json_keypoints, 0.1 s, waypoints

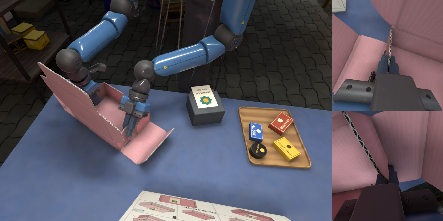R 465 -121 17, -16 0 -99, -1 -100 0, 7. L 500 106 38, 66 14 -74, 21 -98 -1, 7. Base. Camera 721 452 638, -50 -39 -77, -63 78 2
{"right": {"points": [484.0, -121.1, 135.5, 464.7, -107.0, 17.1, 464.5, -134.2, 17.0]}, "left": {"points": [420.9, 88.8, 127.1, 502.7, 92.9, 38.4, 497.1, 119.4, 38.6]}, "base": [0.0, 0.0, 0.000]}

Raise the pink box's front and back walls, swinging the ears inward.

{"right": {"points": [489.0, -121.2, 128.6, 464.8, -99.9, 11.2, 464.4, -141.3, 11.0]}, "left": {"points": [410.8, 85.8, 103.0, 505.4, 93.2, 28.4, 500.0, 118.5, 28.6]}, "base": [0.4, 0.5, -0.001]}
